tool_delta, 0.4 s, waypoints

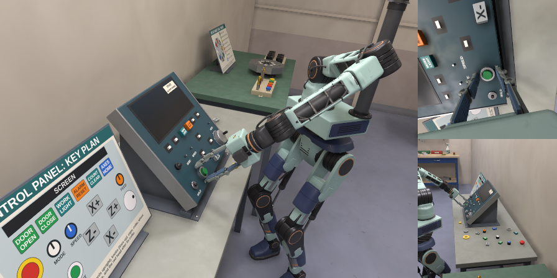R 48 575 873, -67 71 20, 70 70 -14, 48. Base. Camera 1480, 4 47 88, 100 -9 0

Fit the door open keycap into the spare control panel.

R502499485500500500499 B500500500
